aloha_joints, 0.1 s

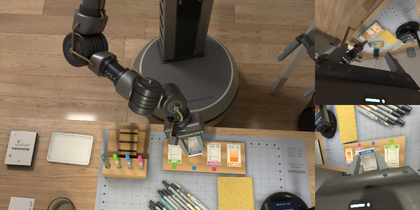R joints 32 27 -45 93 -51 -49 -69, 574 -148 84, 48 27 -84, -9 -93 -35, 43. L joints 101 43 -108 119 -42 1 92, 498 126 320, 15 -55 -82, 96 26 0, 110. Torso joints 824. Camera 887 -320 1221, -39 7 -92, 20 98 -1
[1.758, 0.742, -1.882, 2.081, -0.735, 0.013, 1.602, 1.00, 0.566, 0.468, -0.779, 1.621, -0.898, -0.863, -1.204, 0.39, 0.824]

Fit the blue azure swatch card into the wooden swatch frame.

[1.758, 0.743, -1.882, 2.081, -0.735, 0.015, 1.600, 1.00, 0.714, 0.315, -0.764, 1.355, -1.236, -0.913, -0.988, 0.35, 0.824]
